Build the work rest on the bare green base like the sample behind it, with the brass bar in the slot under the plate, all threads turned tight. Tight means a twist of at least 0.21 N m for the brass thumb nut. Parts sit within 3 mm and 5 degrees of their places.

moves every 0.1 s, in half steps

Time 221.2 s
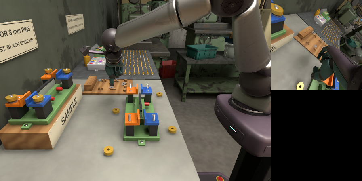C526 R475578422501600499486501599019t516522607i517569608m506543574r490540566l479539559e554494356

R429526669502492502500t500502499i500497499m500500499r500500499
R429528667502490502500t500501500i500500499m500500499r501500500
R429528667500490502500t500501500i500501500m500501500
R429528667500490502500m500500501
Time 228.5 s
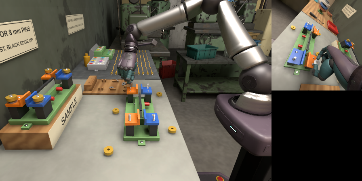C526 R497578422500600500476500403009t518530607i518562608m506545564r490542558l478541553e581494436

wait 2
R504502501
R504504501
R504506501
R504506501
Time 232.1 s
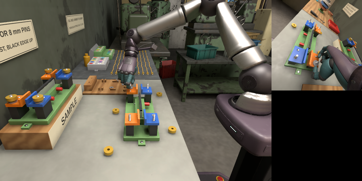C526 R498582422500600500476500403020t516522607i517572608m506544574r490541565l479539559e580496437

R480460525500510500500r500499501
R458480550500522500500l500500501
R435508579500538500500
R417532602500550500500
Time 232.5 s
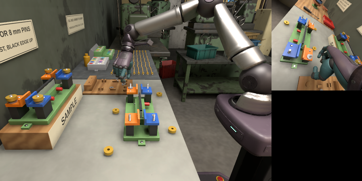C526 R490580431501600500462500407020t516522607i517572608m506544574r490540566l479539560e578497437

R404548616500554502500
R404560616502552502500
R410568609502548502500
R429570588502540500500
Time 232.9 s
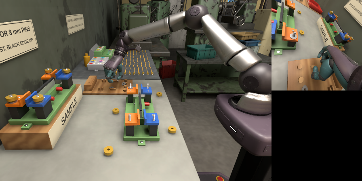C526 R475589449500600499438500422020t516522607i517572608m506544574r490540566l479539560e569509442

R452566559502528500500
R477550533502518500500
R490530513
hold
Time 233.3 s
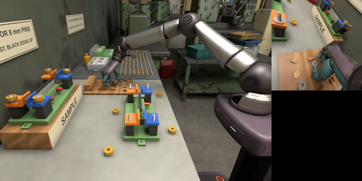C526 R470597455501600500430500428020t516522607i517572608m506543574r490540566l479539560e564517444

hold
hold
hold
R502510498
R502522498
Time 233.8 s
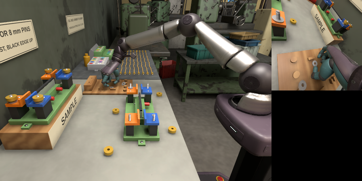C526 R470598455500600500430500429020t516522607i517572608m506544574r490540566l479539560e563518444

R502528498
R502524498
R502514498
R502508498
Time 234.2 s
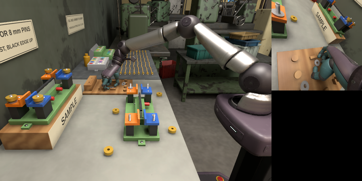C526 R470602455500600500430500428020t516522607i517571608m506543574r490540566l479539560e563519445

hold
hold
Rt501505500i500496501
hold
Ri501495501
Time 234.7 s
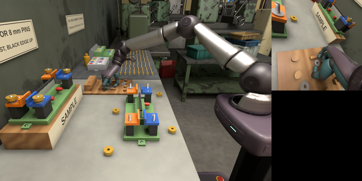C526 R470602455500600500430500429016t517525607i517569607m506543574r490540566l479539560e563520445

Ri500495501
Rt500502500
Ri500495501
Rt500503500i500495500
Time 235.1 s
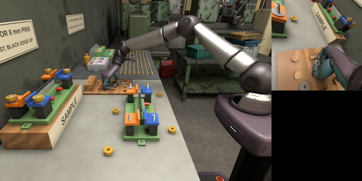C526 R470602455500600500430500429010t517528606i518564607m506543574r490540566l479539560e563520445

Rt500503500
Ri500498500
Rt500501499i500498499m500500499l500500499
R504500501t501502498i501496498m500500497r500500497l501500497
R504480499500498500500
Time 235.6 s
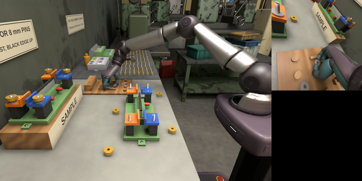C526 R470602455500600500430500428009t518529606i518563607m507544572r490540565l479539558e563520445

R511456496500496500500t501503499i501495499m500500497r500500497
R532428479500488502500t500503499m500500497r500500497l501500497
R562412457500478500500m500500497
R594410434500470500500m500500497r500500497
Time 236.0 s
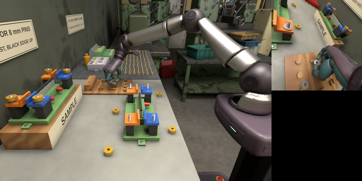C526 R476591451500600500436500423008t518530607i518562608m507544569r490540561l479539555e567513444

R616416419500464500500t499503498m500500497r500500497l500501498
R632426410500462500500
R636432406500462500500m500500497r500501498
R639438403500460498500
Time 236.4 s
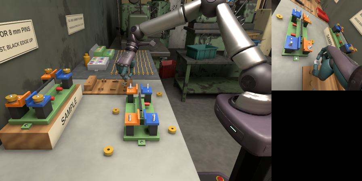C526 R496579438499600500453500412008t518530607i518563608m507544565r490540559l479540553e582497439

R637446404500460498500m500501498l500501499
R623466414498462498500
R602488429498468498500r500501499
R570514452498476498500
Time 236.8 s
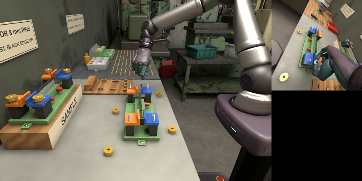C526 R515574424500600500471500404009t518530607i518563608m507545564r490541558l479541552e595486431

R539528474
R518526489
hold
R503506496500498500500
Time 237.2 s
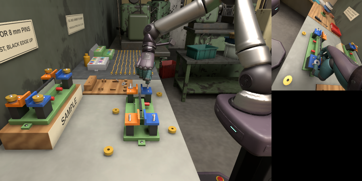C526 R518578422500600500475500403009t518530607i518563608m507545564r490542558l479541552e596485431

R502500498
hold
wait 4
R500502500
R500506500
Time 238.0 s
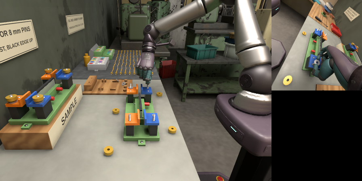C526 R518578422500600500476500403009t518530607i518563608m507545564r490542558l479541552e596485431

R500508500
R500510500
R502510498
R502510498
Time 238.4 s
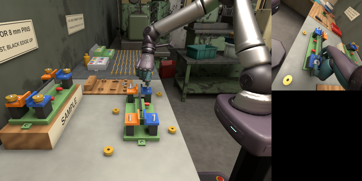C526 R518580422500600500476500403009t518530607i518563608m507545564r490542558l479541552e595486432

R502508498
R502506500
hold
hold
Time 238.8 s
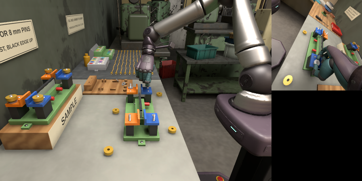C526 R518581422500600500476500403009t518530607i518563608m507545564r490542558l479541552e595486432

R502500498
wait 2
R500506498
R500514498
R502520498
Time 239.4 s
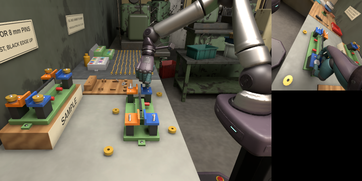C526 R518582422500600500475500403009t518530607i518563608m507545564r490542558l479541552e595487432

R502520498
R502516498
Rt499502499i501495497r499501499
hold
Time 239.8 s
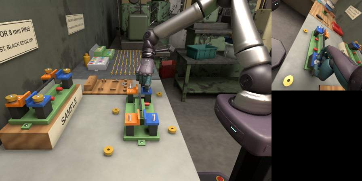C526 R518585422500600500475500403009t518530607i518563608m507545564r490542558l479541552e594488434

hold
hold
Rt500501499i500497499
Rt500500499i500500501
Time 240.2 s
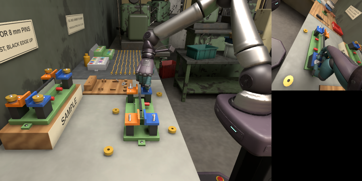C526 R518585422500600500476500403009t517530607i518562608m507545564r490542557l478541552e594488434

Rt500498500i500502500
Rt500495501i500505500
Rt499492500i499509499m500499503r500500502l500500502
Rm500499506r501498503
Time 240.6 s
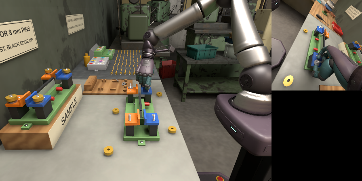C526 R518585422500600500476500403016t517525607i518567608m507544564r490542557l478541552e594488434

Rt500497499m500499507r500498507l500498505
Rm500500506r500499505
Rm500500504r500500504l500500503
Rm500500503r500500502l501500502
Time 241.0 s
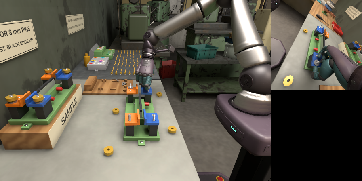C526 R518585422500600500476500403020t517522606i517572607m507543572r490541564l478540557e594488434

R502486500r500500502
R502466500500500502500m500500502
R494450509499498506500r500500501l500500501
R481444527498494510500
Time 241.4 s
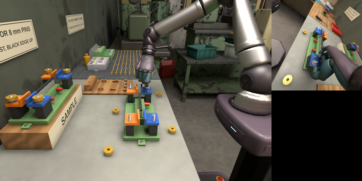C526 R517580423499600500476500403020t517522606i517572607m507543574r490540566l479539559e595487432

R461456555499488518500
R439478588498482528500
R422500611498478536500
R411518626500476536500
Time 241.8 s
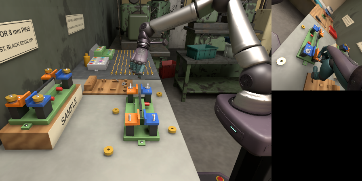C526 R506576437483599498486496401020t517522606i517572607m507543575r490540566l478539559e594492439

R409528629502478537500
R408534631503480535500
R409536629505480535500
R409540629504480537500
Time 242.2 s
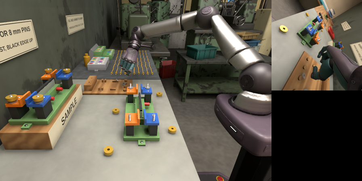C526 R490581458465593496499495400020t517522606i517572607m507543575r490540566l478539559e584510451

R413548624506480537500
R422558611506482535500
R440564586507486530500
R464562551507490521500
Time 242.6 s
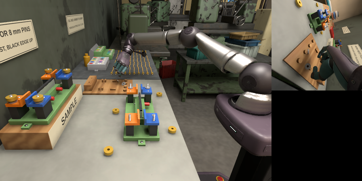C526 R478591475449586494510498401020t517522606i517572607m507543575r490540566l478539559e570532455

R484548526
hold
R500510502
hold
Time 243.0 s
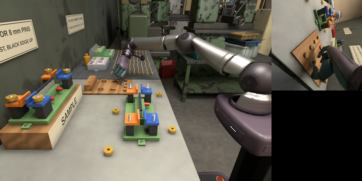C526 R476595478446584494512500401020t517522606i517572607m507543575r490540566l478539559e566538455

hold
hold
R502476498
R502452498
R502414498
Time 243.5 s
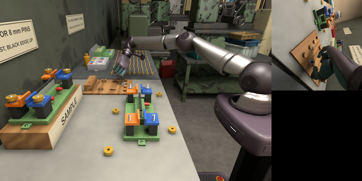C526 R476594478446584494511501401020t517522606i517572607m507543575r490540566l478539559e567537455

R502386498
R500368498
R501368496
R501388496
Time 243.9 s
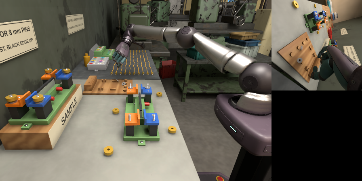C526 R476574478446584494511501401020t517522606i517572607m507543575r490540566l478539559e564531451

R503416496
R503450496
hold
hold
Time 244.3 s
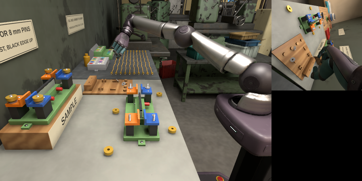C526 R476564478446584494511501401020t517522606i517572607m507543575r490540566l478539559e561530449

hold
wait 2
R501498496
R496496489501504496500
R487494478504508490500
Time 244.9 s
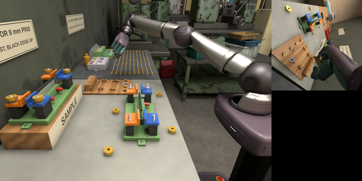C526 R476563477446584494511500401020t517522606i517572607m507543575r490540566l478539559e561530448

R479492466504514485500
R471492455505520479500
R466492444506528473500
R462492433507534469500
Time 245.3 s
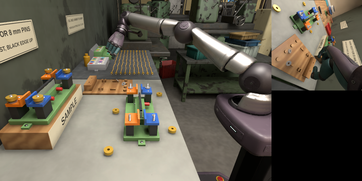C526 R471563470458591503499503400020t517522606i517572607m507543575r490540566l478539559e560525445

R461492427509542467500
R462494419510550465500e490434450
R467498418510558465500e493428442
R473500415509566467500e496422437
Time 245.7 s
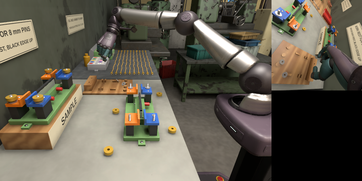C526 R465562458480596517473511404020t517522606i517572607m507543575r490540566l478539559e558515438

R480502420511574471500e502420434
R488504423510580475500e509418429
R497506431509584481500e514420425
R506506438506588487500e520422424
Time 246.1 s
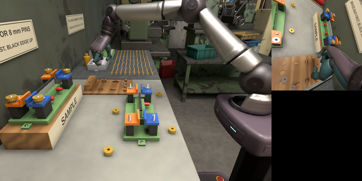C526 R464564447503597526437522426020t517522606i517572607m507543575r490540566l478539559e559502427

R514504450503592492500e526424423
R520500461500592500500e530428424
R527498472499592506500
R531496483496590512500
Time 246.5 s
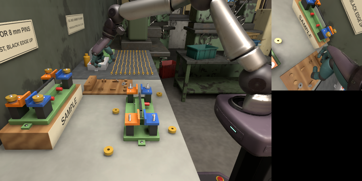C526 R467564440516596521409523467020t517522606i517572607m507543575r490540566l478539559e563490415

R534492491494586515500
R535490497491580519500
R534488501490574523500
R534486505490566523500
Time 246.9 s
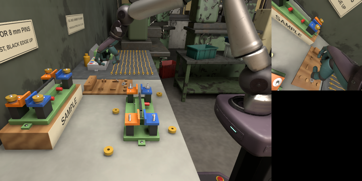C526 R472563439513599510401512509020t517522606i517572607m507543575r490540566l478539559e570482405

R533484507490558523500
R531486509489548520500
R525488506491540519500
R519490505492530513500
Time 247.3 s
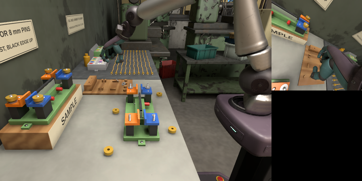C526 R476561440503600502406502535020t517522606i517572607m507543575r490540566l478539559e576477399

R514492502494520509500
hold
R506498501
hold
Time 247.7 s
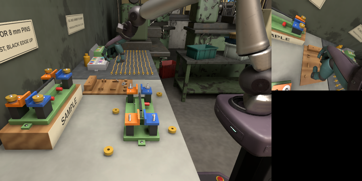C526 R477560441500600500409500541020t517522606i517572607m507543575r490540566l478539559e578476397

hold
R503494507502500498500
R506494513505502497500
R510510526512504490500
R516536541519508483500
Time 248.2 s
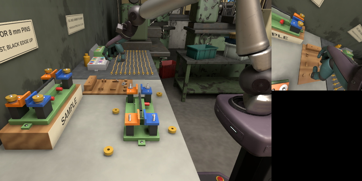C526 R478561443503600503409502542020t517522606i517572607m507543575r490540566l478539559e577476396

R521568558526510476500
R525592573533514471500
R528610579538514468500
R528616581540514468500
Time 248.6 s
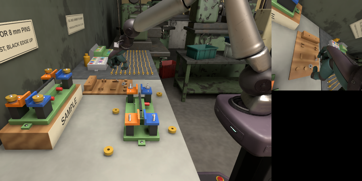C526 R483576455521596519414508550020t517522606i517572607m507543575r490540566l478539559e567481394

R526614575537512471500
R522604564532510477500
R517584547525508484500
R512564528516504490500
